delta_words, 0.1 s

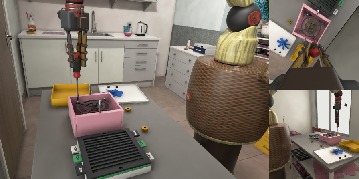R -209 190 718, 0 100 -1, -58 -1 -82, 29. Camera 434, 3 37 93, 100 -7 0

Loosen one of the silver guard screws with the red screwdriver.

R near 1 cw 29 tipright 1 close 9
